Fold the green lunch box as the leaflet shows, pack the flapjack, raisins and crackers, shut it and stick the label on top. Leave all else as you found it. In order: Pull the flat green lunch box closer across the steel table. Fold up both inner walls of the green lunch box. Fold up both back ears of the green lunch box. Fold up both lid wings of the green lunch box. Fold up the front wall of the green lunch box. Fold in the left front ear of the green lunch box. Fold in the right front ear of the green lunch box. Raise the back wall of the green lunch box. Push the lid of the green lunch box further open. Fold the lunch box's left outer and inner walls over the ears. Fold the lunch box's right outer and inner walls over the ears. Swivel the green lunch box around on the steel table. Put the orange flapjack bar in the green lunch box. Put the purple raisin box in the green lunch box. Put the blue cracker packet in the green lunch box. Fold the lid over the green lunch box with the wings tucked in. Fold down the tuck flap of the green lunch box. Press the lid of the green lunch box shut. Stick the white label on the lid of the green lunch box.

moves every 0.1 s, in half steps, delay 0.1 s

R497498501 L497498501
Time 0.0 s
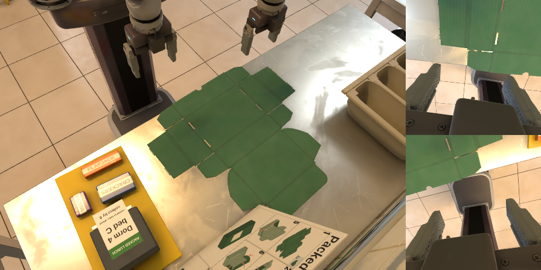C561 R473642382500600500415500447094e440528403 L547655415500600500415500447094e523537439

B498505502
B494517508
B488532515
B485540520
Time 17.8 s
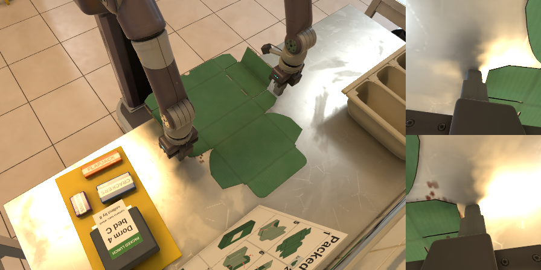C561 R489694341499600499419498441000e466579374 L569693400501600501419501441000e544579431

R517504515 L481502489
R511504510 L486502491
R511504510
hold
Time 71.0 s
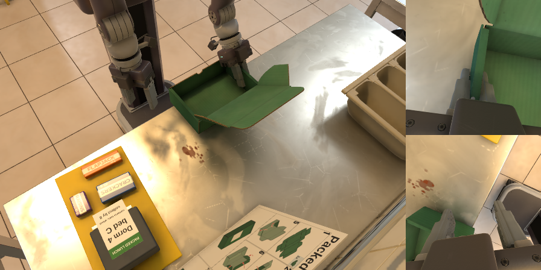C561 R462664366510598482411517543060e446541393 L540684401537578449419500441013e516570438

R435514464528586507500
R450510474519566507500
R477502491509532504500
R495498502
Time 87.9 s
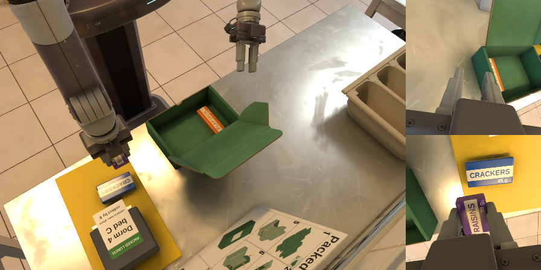C561 R453666330499600499415499447039e433548359 L536660394497554416407469482030e533560445

R594504576
R597508571503496499500
R602516560
R602528547501496498500
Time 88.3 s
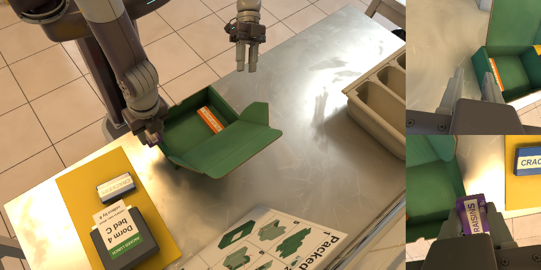C561 R473667344499600500417499444039e446549368 L537660394498554416407469482030e533560445

R585552521
R563574497
R536586489
R516586490
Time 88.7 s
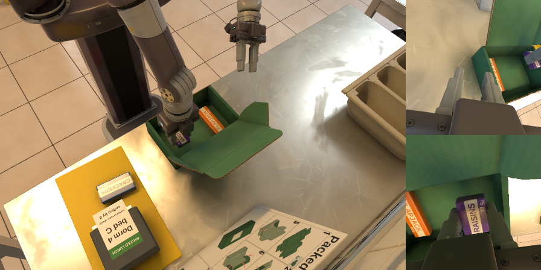C561 R490679347499600500418499443039e459561370 L537660394498554416407469482030e533560445

R502566496
R497542501
R497518501
hold
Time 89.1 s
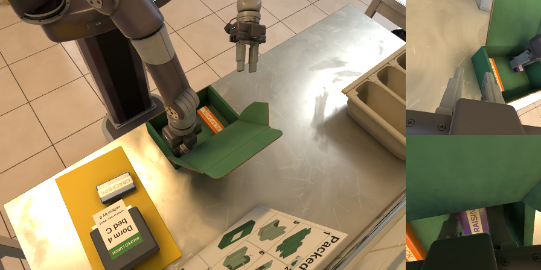C561 R491692346499600500418499443039e462574367 L537660394497554416407469482030e533560446

hold
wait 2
R500500500501500498509
hold
R497500501
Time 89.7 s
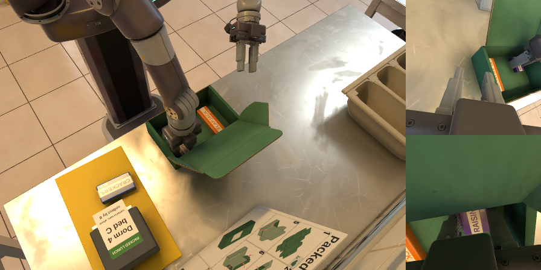C561 R491692346500600500418500443048e462574367 L537660394497554416407469482030e533560446

hold
R497492501
R496458503
R491420505
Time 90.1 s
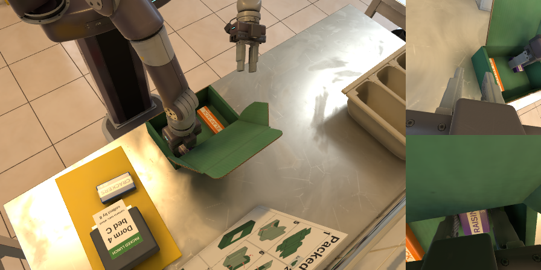C561 R491692346500600500418500443048e462574367 L537660394497554416407469482030e533560446

R473400516
R450402520500504500528
R431430505500528500500
R421460480501556503500
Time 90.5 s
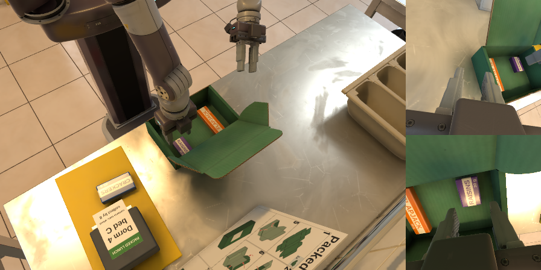C561 R486674349501600500417501444053e456557371 L537660394497554416407468483030e533560446

R418476463501580503500
R420480455499596502500
R425482448496604500500
R431484440493606501500
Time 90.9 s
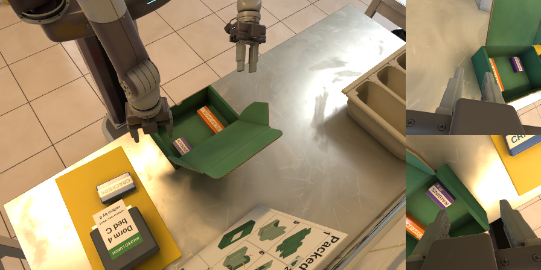C561 R470667342500600499400500493076e445549368 L537660394497554416407469483030e533560445

R437488432491606505500
R442490426493604505500
R445494425496598505500
R450500429498586504500
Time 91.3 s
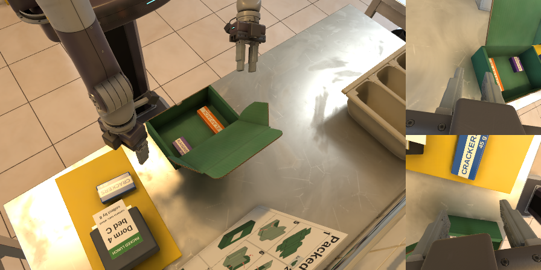C561 R457664329497600496423500563076e438548362 L536660394497554416407469482030e533560446

R464518450499552502500
R482534473497520501500
R493528492
hold
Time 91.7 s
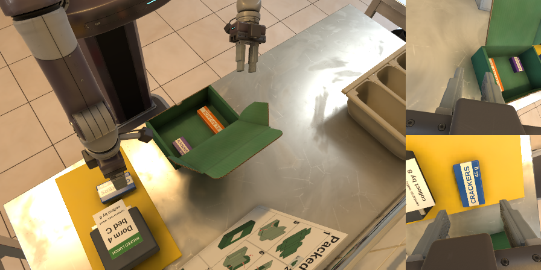C561 R450668318494600497454500589076e434554355 L536660394497554416407469482030e533560446

hold
hold
R484538492503500495497
R473578483504500491500
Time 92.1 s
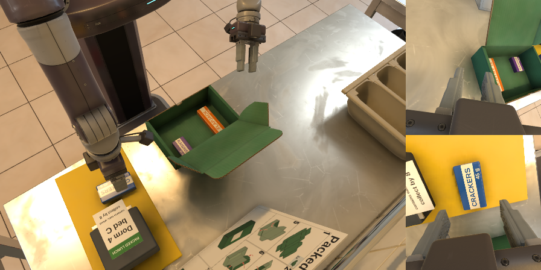C561 R450669318494600497455500589076e435555355 L536660394497554416407469482030e533560446

R474594485504500491500
R486584493503500493497
R496558500
R499530502499500497497
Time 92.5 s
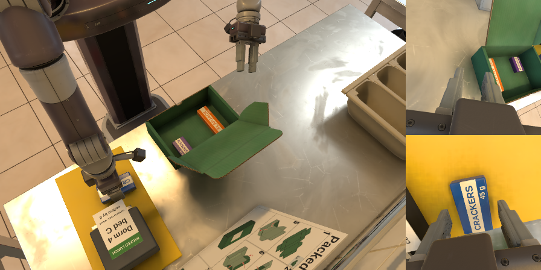C561 R446687315499600500455499589070e432568347 L536660394497555416407469482030e533560446

hold
R496502503498500499497
R497498501500500500500
R499498502500500500497
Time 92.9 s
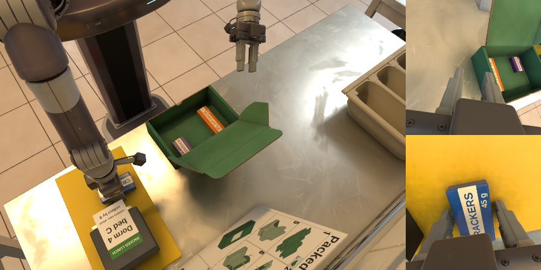C561 R446691315500600500455500589064e433572345 L536660394497554416407469482030e533560446

R500498500
R499498502500500500497
hold
R499498502500500500497
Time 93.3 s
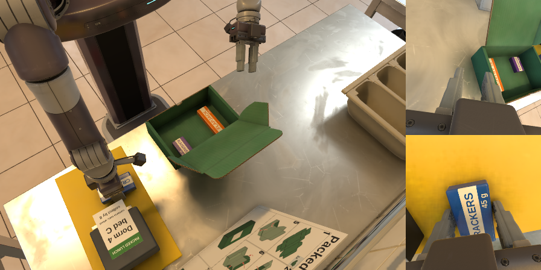C561 R446691315500600500455500589058e433572345 L536660394497554416407469482030e533560446

hold
R497498501500500500497
hold
R499498502500500500497
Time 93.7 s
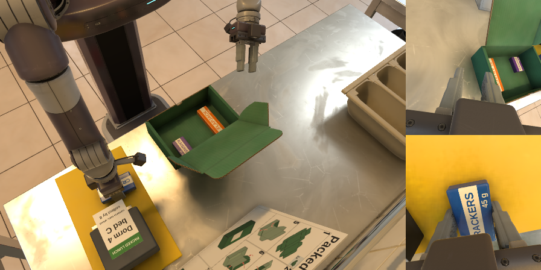C561 R446691315500600500455500589052e433572345 L536660394497554416407469482030e533560446

hold
hold
R498500499500500500497
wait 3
R499466502
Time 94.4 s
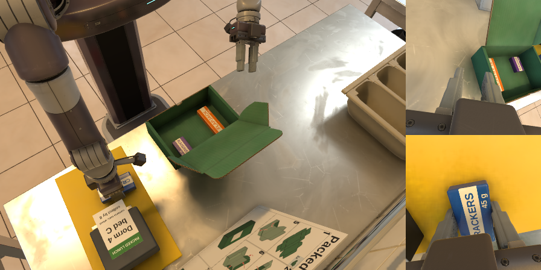C561 R446691315500600500455500589050e433572345 L536660394497554416407469482030e533560446

R499428502498496499500
R500398504498480499500
R506390514500460500500
R532412544502438501500
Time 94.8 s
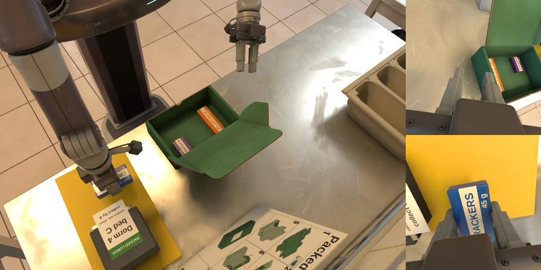C561 R446675315500600499446501584050e431561349 L536660394497554416407469482030e533560446

R556448578502422501500
R570478596502416501500
R576494601502414501500
R582502597502414501500
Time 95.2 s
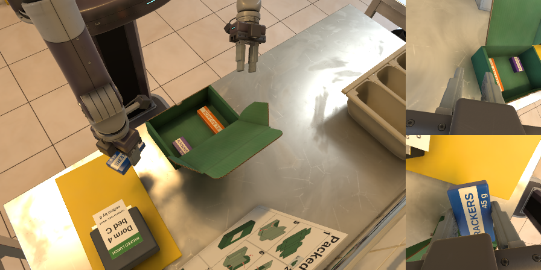C561 R458666331500600499410500544050e436549360 L537660394497554416407469482030e533560445

R587504591502416501500
R595506579503416499500
R602508574503414499500
R604514570503416499500
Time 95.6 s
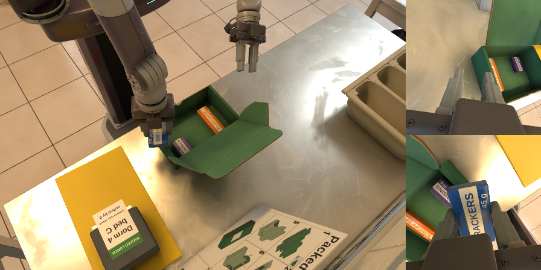C561 R477667348499600499401499484050e448550371 L537660394498554416407469482030e533560445

R601522566501424498500
R580548554501452498500
R554574539
R527588517
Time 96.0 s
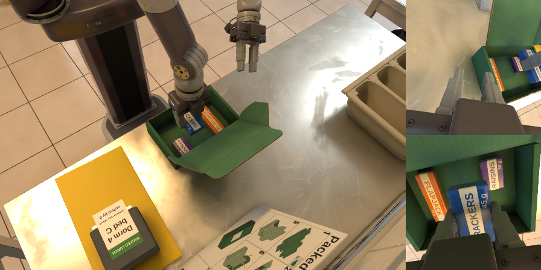C561 R496675360499600499418499443050e461557379 L537660394498554416407469482030e533560445

R513586502
R504566497
R498542499
R497518501
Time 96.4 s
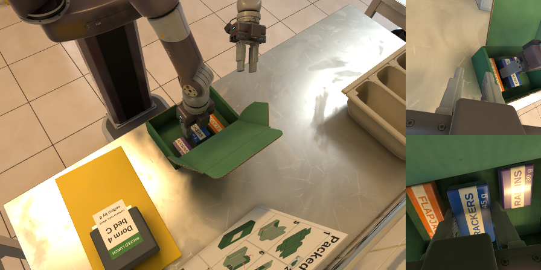C561 R499691361499600500418499443050e468572377 L537660394497554416407469482030e533560445

hold
hold
R497500501
R497500501501500498510 L498498499500500500470
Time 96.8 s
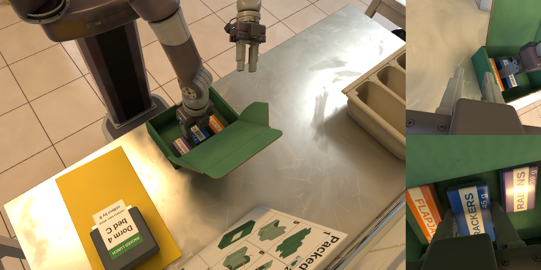C561 R499692361500600500418500443050e468574377 L537660394497554416407469482030e533560446

hold
L496498500
hold
R497492501
R496458503 L497498501
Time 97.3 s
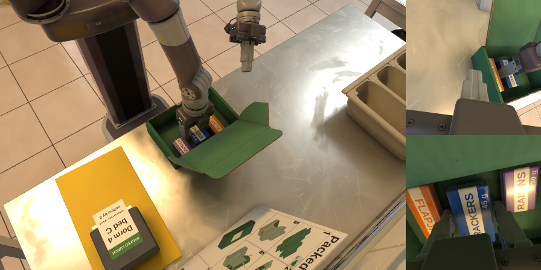C561 R499692361500600500418500443060e468574377 L536660394497554416407468482000e533560445

R495422502
R486400498
R471398491497500496484
R447412477483500476500
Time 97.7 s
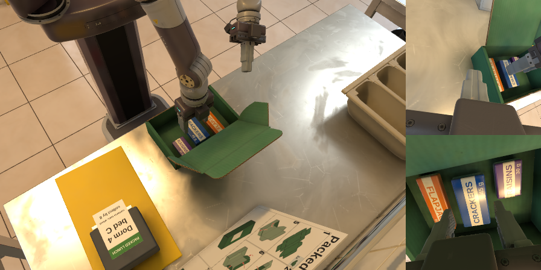C561 R498679361501600500418501443060e464563379 L537660394497554416407468483000e533560445

R423428467468500451500
R407442458453500440500
R404454445443502439500 L498496495
R409464430433504446500 L511492468
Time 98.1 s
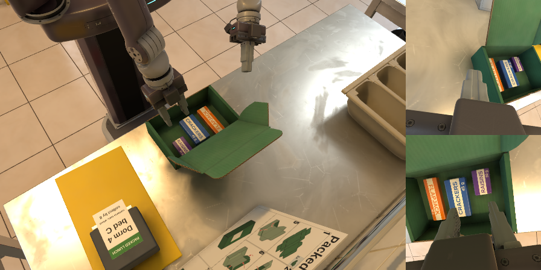C561 R485663355530593480420513442044e446545382 L536660394497554416407468483000e533560445

R422470427435504451500 L523488438
R449478427467486462500 L526488432
R474484430502462472500 L523488438
R486488431521448479500 L520488445
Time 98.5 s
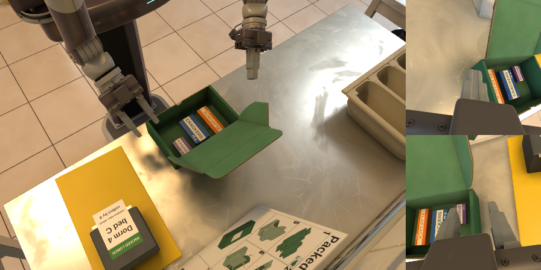C561 R469656341559563450427517434044e432551373 L540658384497554416407468483000e531560439

R501494429528442478500 L519488442
R518498425531436477500 L520488439
R534504425533432478500 L521488433
R545508429533430478500 L519492429
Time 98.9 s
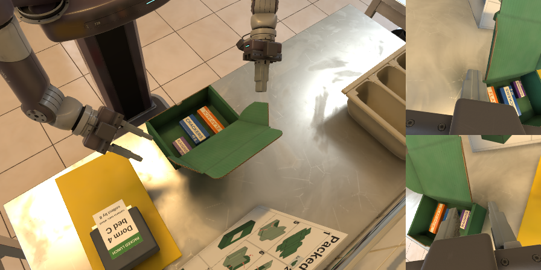C561 R471654326583556492464542417044e418557352 L545656371497555416407469483000e530560432

R546510442530436479500 L512496437
R533508463522454486500 L506496461
R524504478513472491500e520588467 L502496481e496504494
R521498484509480491500 L501494489e498504490
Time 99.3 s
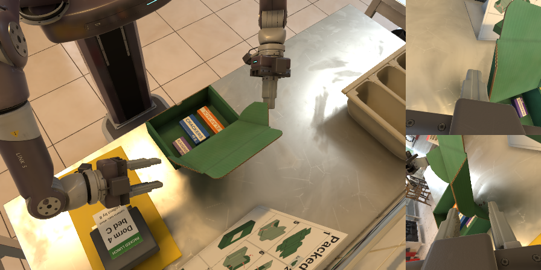C561 R480656313582540541508562422044e421582336 L548656358497555417407469482000e528561425

R522500482510480489500e510552489 L502496487e499506488
R523502475511480490500 L502500486
R519502484511482492500 L502500486
R507502503507488495500
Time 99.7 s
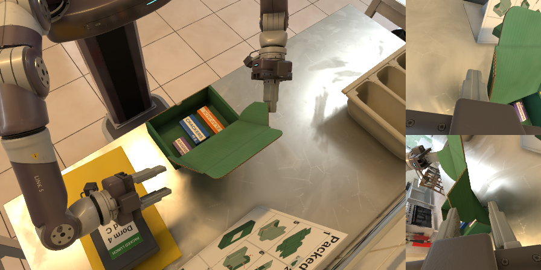C561 R484656309577532555523566429044e424601333 L548655355497555416407469482000e528562424

R501496507502498496500e501530507 L499496502
hold
hold
R501498503
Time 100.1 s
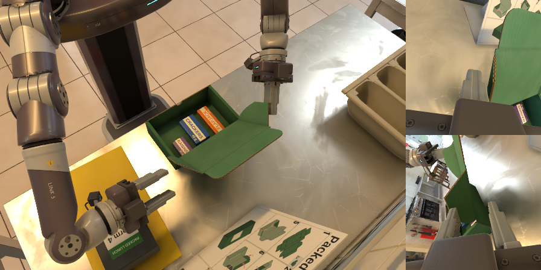C561 R484657309574529560528568432044e424614335 L548656354497555416407469483000e528562423

hold
hold
hold
hold
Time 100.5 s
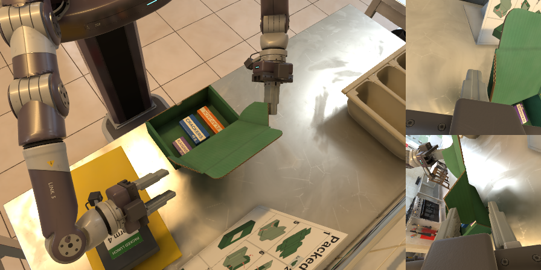C561 R485657308575529560528568432044e424615335 L548656354497555416407469482000e528562423

R523498522 L485502490
R547498540 L472504480
R554496546500498500500 L468502478
R545496540501496498500 L473500483
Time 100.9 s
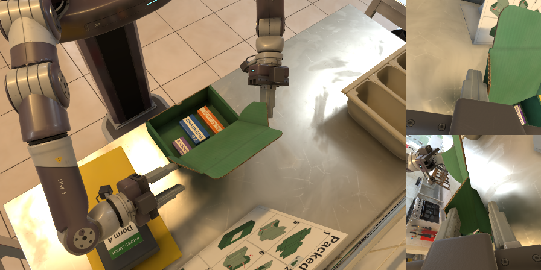C561 R491657313575529560528568432044e428607335 L545656351497555416407469482000e526563422

R540494537502494496500 L480498490
R536492535503492495492 L487498496
R527490531502492492500 L493496501
R518492527499490488478 L494494504500500500500
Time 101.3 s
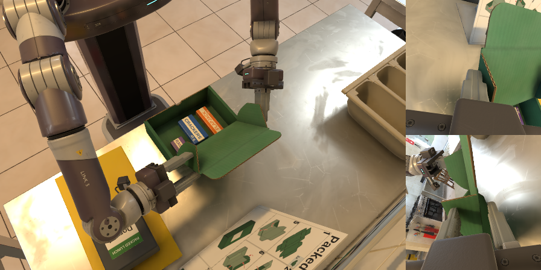C561 R499656320573526564533568435036e434604336 L541656349498555416407469482000e523563420

R511494519497490488500 L495494506
R506496512497490488490 L493494505
R503498508496492489490 L493494505
R504502506495496493494 L493494505
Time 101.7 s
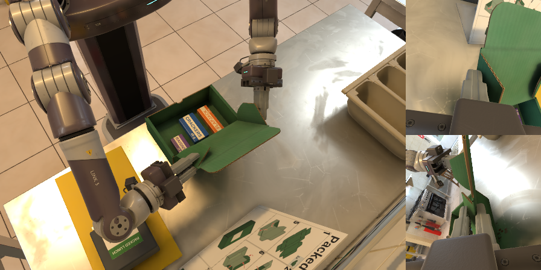C561 R501655322570520568543564436012e435611338 L541655350498555416407469482000e523561420

R502500505495500496494 L494494504
R502500505498500499495
hold
hold
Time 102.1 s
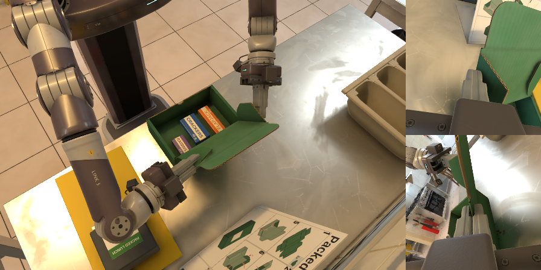C561 R501656322570520569546561436005e435616340 L540655350498555416407469482000e522560421

hold
R502498505498502499490
hold
hold
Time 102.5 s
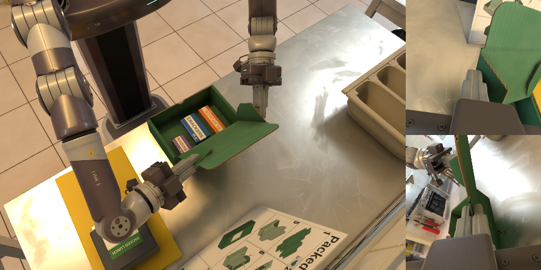C561 R501656323570519569546561436005e435616339 L540654350498555416407469482000e522560421

hold
R497494510484500492500 L489492508499506502500
R490486520470500483500 L481484516498512504500
R481480535456502477500 L472480531497514505500
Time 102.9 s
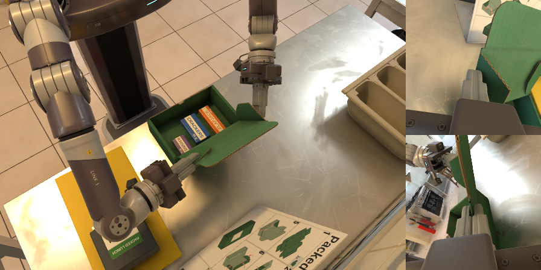C561 R501655323571520567549555432005e435610338 L539654351496554416406468484000e522560421

R472478549442500468500e494360499 L464478547496512505500
R464484561432498461500 L457486562496512505500
R460492565429498459500e486404511 L452498568497512507500
R459504567427498458500e482430509 L452514568497512507500
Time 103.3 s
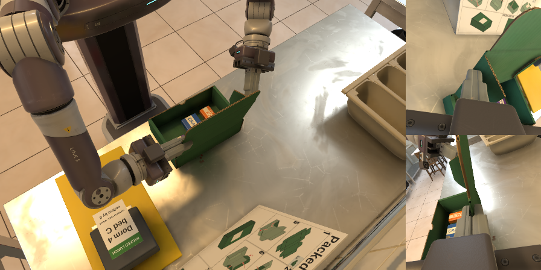C561 R495650333579526556555510417005e434582337 L532650362488552415407465492000e523556426

R462516566427498458500e485460504 L454528564497512507500
R465526559430496460500e486488498 L460538556498510508500
R469530551438496463500e488510492 L466542543499510506500
R474534545447498468500 L473540534497508505500
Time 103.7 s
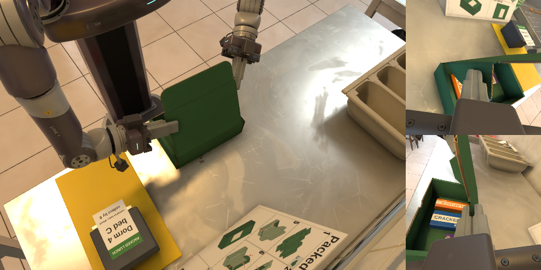C561 R487654345587526541549451428005e430572338 L524656374480548415408460499000e527559431

R478536541453498473500 L478538527498508504500
R482536533460498476500 L481536522
R484534528467496480500 L486530515
R490524520479496488500 L489520508
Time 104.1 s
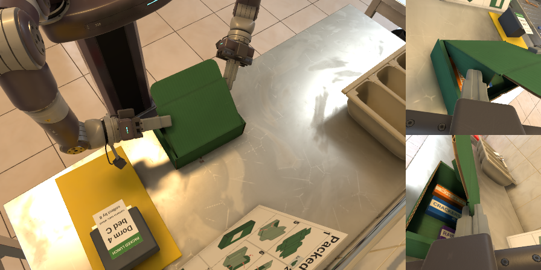C561 R483660352592520533535421449005e428579335 L521663380475547415409458503000e531567433

Re498518504
Re486508557
R499504506
Re487508551
